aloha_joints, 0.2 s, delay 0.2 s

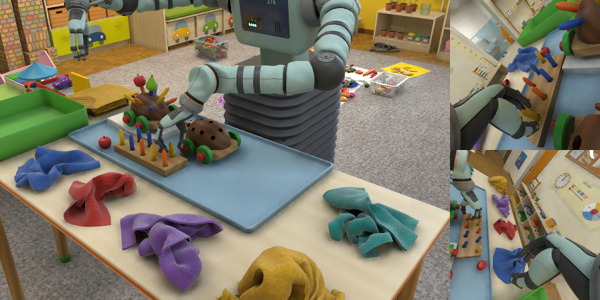R joints 77 56 -37 79 108 -90 22, 638 -216 266, -1 0 -100, 77 64 0, 32, tips 13 17 105, 20 61 105, 5 62 106. L joints 70 41 -64 90 66 -65 56, 588 59 58, 0 0 -100, -86 51 0, 26, tips 13 -20 104, 20 -59 105, 5 -58 105. Torso joints 192. Base. Camera 1284 852 609, -66 -58 -47, -65 76 -1
[1.226, 0.718, -1.119, 1.579, 1.152, -1.139, 0.978, 0.32, 0.013, -0.020, 0.104, 0.020, -0.059, 0.105, 0.005, -0.058, 0.105, 1.343, 0.978, -0.640, 1.383, 1.880, -1.577, 0.378, 0.39, 0.013, 0.017, 0.105, 0.020, 0.061, 0.105, 0.005, 0.062, 0.106, 0.192, 0.000, 0.000, 0.000]

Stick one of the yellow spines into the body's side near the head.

[1.228, 0.716, -1.120, 1.577, 1.153, -1.140, 0.979, 0.21, 0.013, -0.025, 0.104, 0.020, -0.054, 0.105, 0.005, -0.053, 0.105, 1.343, 0.978, -0.639, 1.383, 1.880, -1.577, 0.378, 0.39, 0.013, 0.017, 0.105, 0.020, 0.061, 0.105, 0.005, 0.062, 0.106, 0.192, 0.000, 0.000, 0.000]
